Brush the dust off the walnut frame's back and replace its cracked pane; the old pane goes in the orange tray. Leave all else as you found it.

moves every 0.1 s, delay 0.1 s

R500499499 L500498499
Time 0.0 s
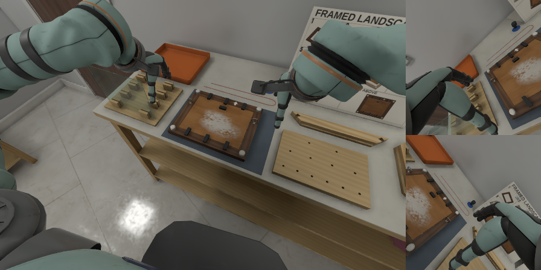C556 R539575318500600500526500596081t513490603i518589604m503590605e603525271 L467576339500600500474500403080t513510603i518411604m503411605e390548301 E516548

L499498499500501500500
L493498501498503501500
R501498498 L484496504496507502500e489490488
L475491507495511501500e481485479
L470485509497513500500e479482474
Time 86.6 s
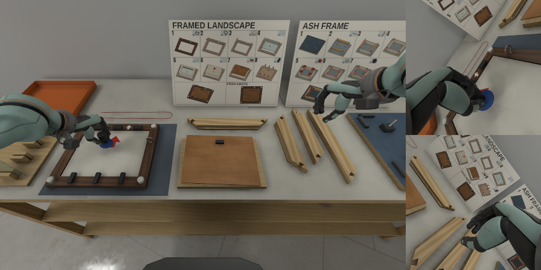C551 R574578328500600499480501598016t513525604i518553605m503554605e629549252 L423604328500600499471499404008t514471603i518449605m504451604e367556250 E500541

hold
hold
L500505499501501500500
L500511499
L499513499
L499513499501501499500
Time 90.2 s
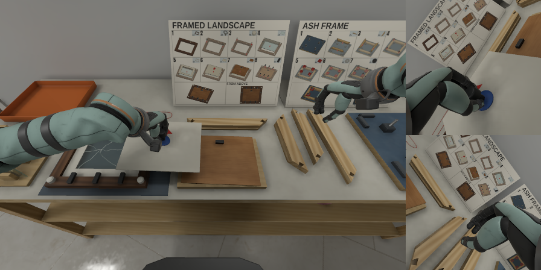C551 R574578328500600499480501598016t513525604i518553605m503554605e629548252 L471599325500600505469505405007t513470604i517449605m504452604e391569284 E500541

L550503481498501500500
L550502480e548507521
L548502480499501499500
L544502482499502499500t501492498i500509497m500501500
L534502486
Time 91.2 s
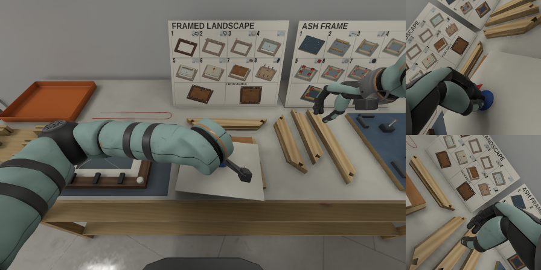C551 R573578328500600499480501598016t513525604i518553605m503554605e628549252 L510603311500600501466501406007t512470604i518450605m504452604e428572300 E500541

hold
hold
hold
L498498498
hold
hold
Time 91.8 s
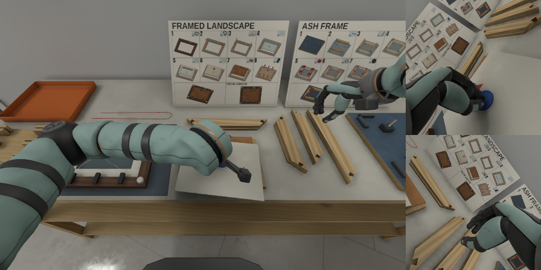C551 R573578328500600499480501598016t513525604i518553605m503554605e628549252 L510603311500600501466501406007t512470604i518450605m504452604e428572300 E500541

hold
L499507500499496499500
L499515500499493498500
L500516500500495498500
L499513499
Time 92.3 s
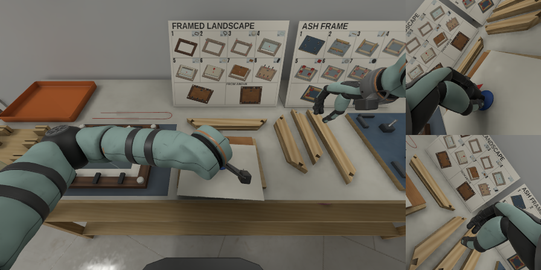C551 R573578328500600499480501598016t513525604i518553605m503554605e628549252 L510608311502600500472500404007t512470604i518450605m504452604e428574299 E500541

L499507499
hold
hold
hold
L499499502490500503500
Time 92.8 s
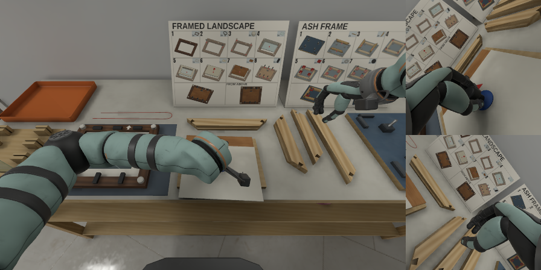C551 R573578328500600499480501598016t513525604i518553605m503554605e628549253 L510610312503600500473501404006t512470604i518450605m504452604e428577298 E500541

L500499505480499506500t503492498i499509497
L501498507476500506500
L502498508476500506500
L502497508476500507500t503488496i499508497
L501497507478500506500t504485496i499506498e519491504
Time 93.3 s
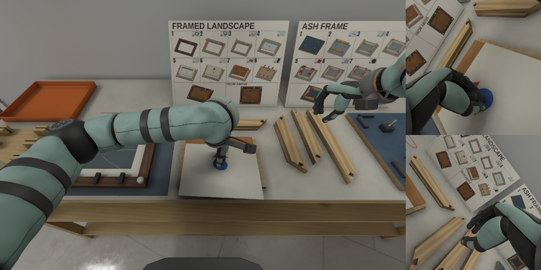C551 R573578328500600499480501598016t513525604i518553605m503554605e628549253 L510610314494595468475467409011t512476605i518451604m504453604e433571301 E500541

L500497504486500504500
L499497501494500502500t504482495i500504499
L499493500
L499486498t502489497i500508497
L499484497t501491497i500510497
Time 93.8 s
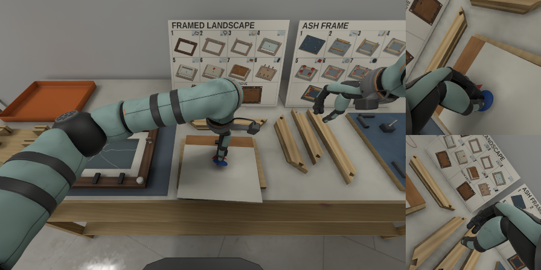C551 R573578328500600499480501598016t513525604i518553605m503554605e628549252 L511607315488585449477447418007t514471604i518449605m504453604e437567302 E500541

L499485498
L499490499
hold
hold
hold
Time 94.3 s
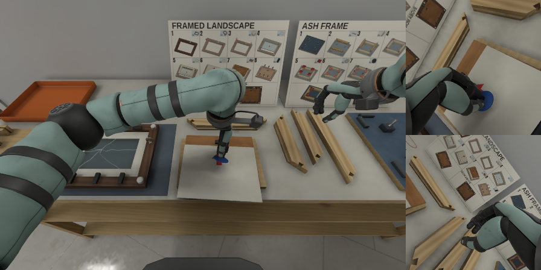C551 R573578328500600499480501598016t513525604i518553605m503554605e628549252 L511602315488585448477447418007t513471604i519450605m504453604e437563303 E500541

L498494496508500497500
L497489493518500495500e487504499
L496486491524500493500e485504498
L494486491527500492500e483503498
L484487493525500493500e476504496
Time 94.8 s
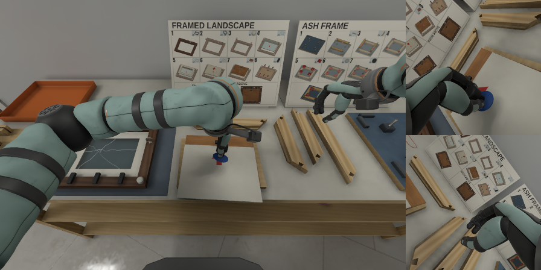C551 R573578328500600499480501598016t513525604i518553605m503554605e628549252 L510599313496597475474475407007t513471604i518451605m504453604e432564302 E500541

L472490496520500495500t503490497m500501500
L460494502512500497500
L451498507
L447499509500501501500
L446500509e450506473
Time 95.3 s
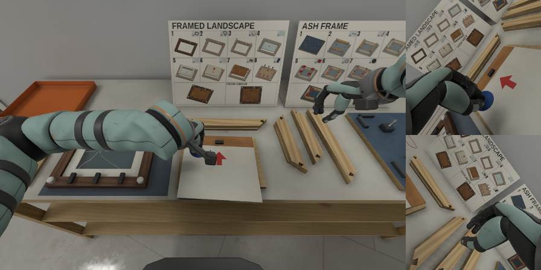C551 R573578328500600499480501598016t513525604i518553605m503554605e628549252 L491595315503600500473501404006t513471604i519451605m504453604e412566297 E500541

L447500509e452505469
L447499509500500501500e454500466
L447499509500500502500e458497464
L448499509
L448499510500501501500
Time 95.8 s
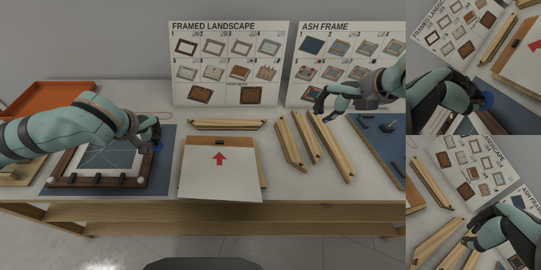C551 R574578328500600499480501598016t513525604i518553605m503554605e629549252 L462596321501600500472500404006t513471604i519451605m504453604e386567280 E500541

L447499510
L447499509500500501500
L448500509
L451503508500500501500
L456506507
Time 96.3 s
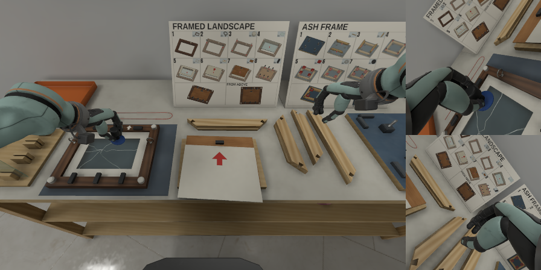C551 R574578328500600499480501598016t513525604i518553605m503554605e629549253 L433596326501600499471500404006t513471604i519451605m504453604e370559258 E500541

L471512505
L487515502
L497510500
L500502499
hold
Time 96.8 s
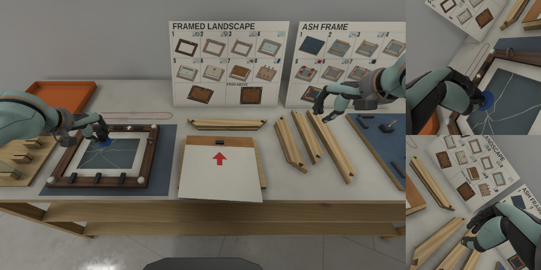C551 R574578328500600499480501598016t513525604i518553605m503554605e629549253 L423603328500600499471499404006t514471604i519451605m504453604e367558250 E500541

hold
hold
L500499499
hold
L501499499
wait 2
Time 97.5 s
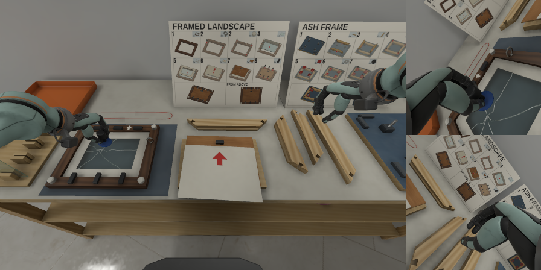C551 R574578328500600499480501598016t513525604i518553605m503554605e629549253 L423603328500600499471499404006t514471604i519451605m504453604e367558250 E500541

hold
L500507499
L500516499501501500500
L501520499e502520499
L501521499e503520500
L500517500
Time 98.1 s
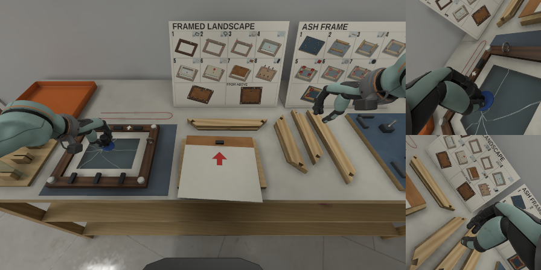C551 R574578328500600499480501598016t513525604i518553605m503554605e629549253 L423609328500600500470500405006t514471604i519451605m504453604e367563250 E500541

L500512499
hold
hold
L500500497
L500498496500500500500
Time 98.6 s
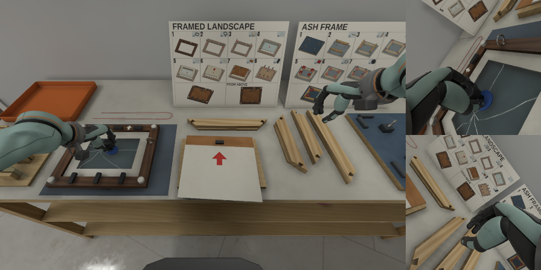C551 R574578328500600499480501598016t513525604i518553605m503554605e629549253 L423614329500600500470500405006t513471604i518451605m504453604e368566250 E500541

L500495495504500500500
L500491494509500500500
L500487493512500500500
L500487493513500500500
L500491495508500500500
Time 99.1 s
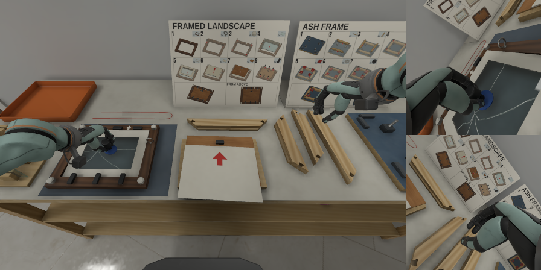C551 R574578328500600499480501598016t513525604i518553605m503554605e629549252 L423611327500599512470511405006t514470604i519450605m504453604e366565244 E500541

hold
hold
hold
hold
L500498504
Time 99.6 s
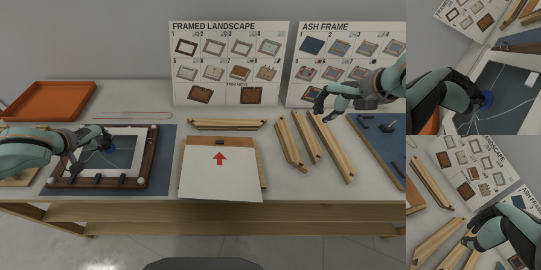C551 R574578328500600499480501598016t513525604i518553605m503554605e629549253 L423610326500598519470518406006t514471604i519450605m504453604e365565242 E500541

L500497510
L500492512497500500500
L501486512494500500500
L503476510492500501500
L509467508492500500500
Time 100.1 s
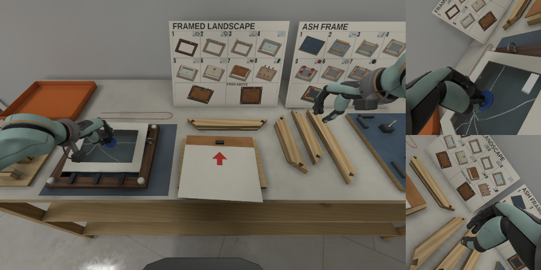C551 R574578328500600499480501598016t513525604i518553605m503554605e629549253 L423607331500599514470513406006t514471604i519450605m504453604e367564248 E500541

L523466507494500500500
L536470508496500500500
L543471510498500500500
L544471511498500500500
L544471511
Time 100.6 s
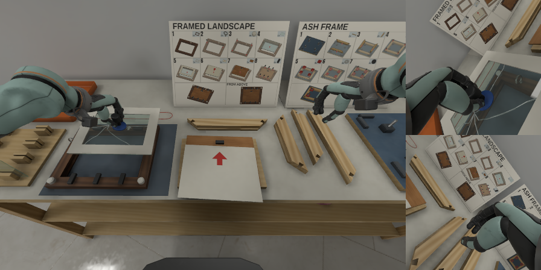C551 R574578328500600499480501598016t513525604i518553605m503554605e629549253 L435593336500600504470504405006t514471604i519450605m504453604e374561266 E500541

L544471511499500499500
L543472512
L543473513
L541474512500500500500
L538475511
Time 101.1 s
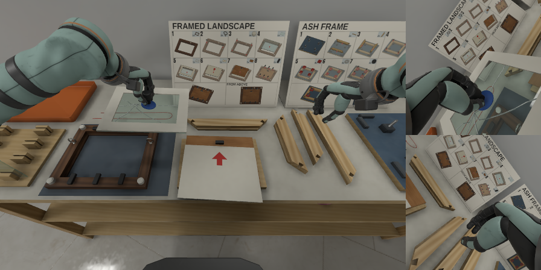C551 R574578328500600499480501598016t513525604i518553605m503554605e629549252 L461577344500600501470501405006t514471604i519450605m504453604e391555287 E500541

L530480509500500499500
L520486505
L509492501
hold
L498498499
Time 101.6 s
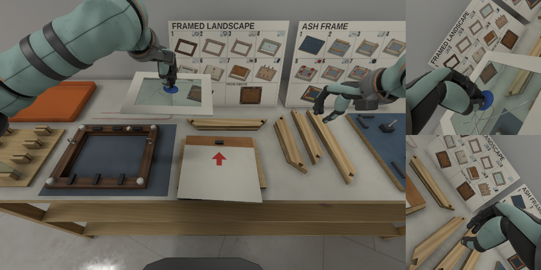C551 R573578328500600499480501598016t513525604i518553605m503554605e628549252 L476569348500600500470500405006t514471604i519450605m504453604e404549296 E500541

L498498499500500500500
Lt501491497
hold
B500501500
B501508500
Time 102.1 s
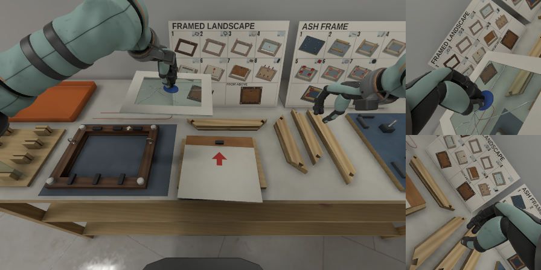C551 R573578328500600499480501598016t513525604i518553605m503554605e629549252 L476569348500600500470500405006t513471604i519450605m504453604e404549296 E500541

B502522500
B502537500
B503548500
B504553500
B504553500
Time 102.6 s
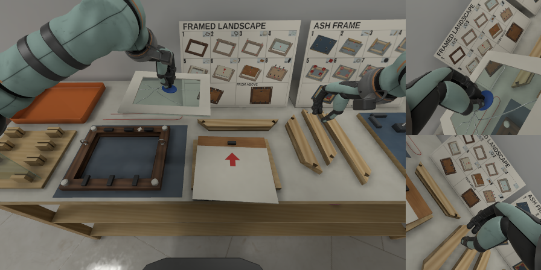C551 R572578328500600499480501598016t513525604i518553605m503554605e626549253 L474568348500600500470500404006t513471604i519450605m504453604e402549295 E500541

B503547499
B503536499
B502522500
hold
B500501500
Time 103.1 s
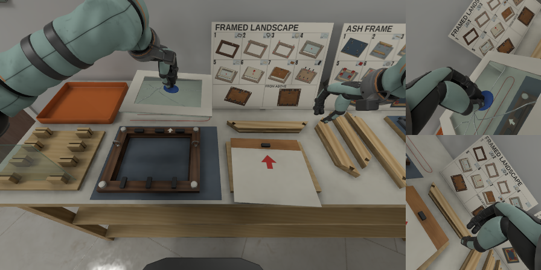C551 R574578328501600499480501598016t513525604i518553605m503554605e631549252 L476569348500600500470500405006t513471604i519450605m504453604e407549296 E500541

B500501500
B500503500
B500504500
B500505500
B501505500
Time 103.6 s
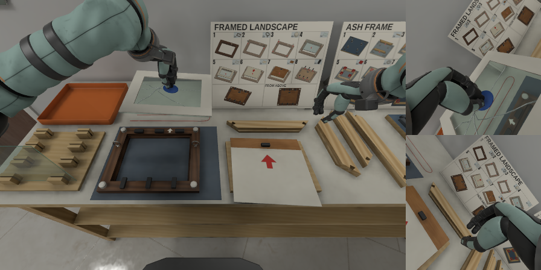C551 R573579328500600499480501598016t513525604i518553605m503554605e627549252 L475568348500600500470500405006t513471604i519450605m504453604e403549296 E500541

B501506500
B500507500
B500508500
B501509500
B501509500
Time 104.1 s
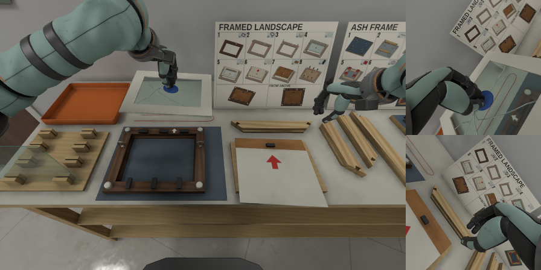C551 R573578328500600499480501598016t513525604i518553605m503554605e628549252 L475569348500600500470500405006t513471604i519450605m504453604e404549296 E500541

B501509500
B501510500
B500511500
B500511500
B501510500
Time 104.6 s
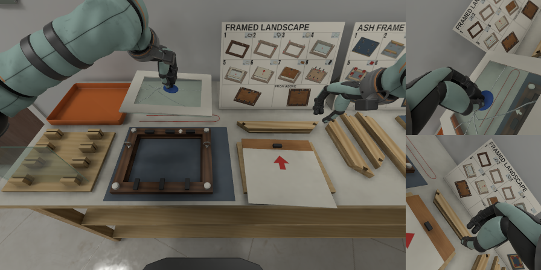C551 R573578328500600499480501598016t513525604i518553605m503554605e628549252 L475569348500600500470500405006t513471604i519450605m504453604e404549295 E500541

B501510500
B501510500
Li498510496 B501510500
B501510500
B500510500
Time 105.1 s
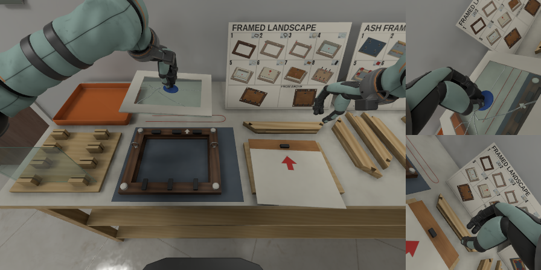C551 R573578328500600499480501598016t513525604i518553605m503554605e628549252 L476569348500600500470500405006t513471604i518450605m504453604e404549296 E500541

B500509500
B501508500
B501508500
B500507500
B500506500
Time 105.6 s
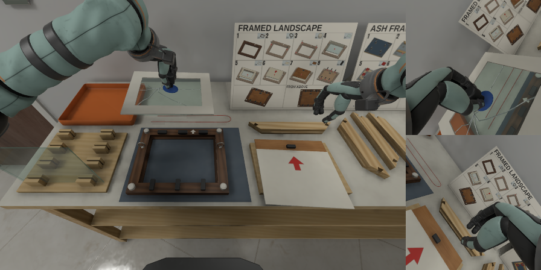C551 R573578328500600499480501598016t513525604i518553605m503554605e629549252 L476569348500600500470500405006t513471604i517451605m504454604e404549296 E500541

B501505500
B501504500
B500503500
hold
B500501500
